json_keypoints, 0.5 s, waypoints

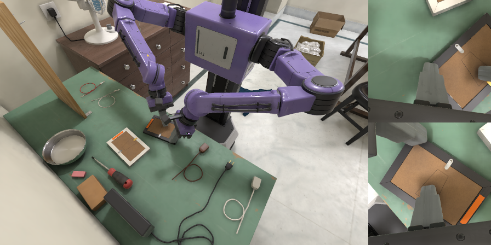R 498 7 29, 22 35 -91, 85 -53 0, 0. L 540 87 29, 34 -26 -90, -62 -78 -1, 0. Camera 796 323 612, -48 -35 -81, -60 80 1
{"right": {"points": [471.7, -34.8, 138.0, 489.3, 12.2, 28.5, 506.3, 1.6, 28.6]}, "left": {"points": [499.5, 118.5, 136.9, 533.9, 79.1, 28.5, 546.4, 94.8, 28.6]}}

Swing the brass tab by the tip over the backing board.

{"right": {"points": [443.7, -56.8, 159.4, 461.2, -9.7, 50.0, 478.2, -20.3, 50.0]}, "left": {"points": [497.7, 120.2, 149.3, 531.3, 80.9, 40.5, 543.8, 96.6, 40.6]}}
